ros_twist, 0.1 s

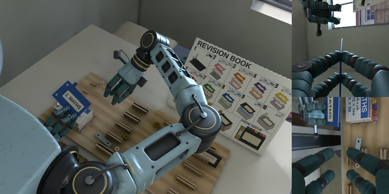R 415 -69 209, -52 32 -79, 82 -8 -57, 16, tips 19 -16 131, 19 16 131, -19 17 131, -19 -16 131. L 324 46 136, 86 -28 42, 44 1 -90, 0, tips 19 6 129, 19 -5 130, -19 -5 131, -19 6 130. Base. Camera -67 -373 897, 60 24 -77, 47 -88 9

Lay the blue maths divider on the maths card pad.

right_twist: {linear: {x: 0.033, y: -0.215, z: -0.039}, angular: {x: -0.20, y: -0.42, z: 0.07}}
right_gripper: {position: 0.016}
right_thumb: {thumb_x: 0.000, thumb_y: 0.000, thumb_z: 0.000}
right_index: {index_x: 0.000, index_y: 0.000, index_z: 0.000}
right_middle: {middle_x: 0.000, middle_y: 0.000, middle_z: 0.000}
right_ring: {ring_x: 0.000, ring_y: 0.000, ring_z: 0.000}
left_twist: {linear: {x: 0.034, y: 0.023, z: -0.044}, angular: {x: -0.07, y: 0.65, z: 0.30}}
left_gripper: {position: 0.000}
left_thumb: {thumb_x: 0.000, thumb_y: 0.000, thumb_z: 0.000}
left_index: {index_x: 0.000, index_y: 0.000, index_z: 0.000}
left_middle: {middle_x: 0.000, middle_y: 0.000, middle_z: 0.000}
left_ring: {ring_x: 0.000, ring_y: 0.000, ring_z: 0.000}
cmd_vel: {linear: {x: 0.000, y: 0.000}, angular: {z: 0.00}}
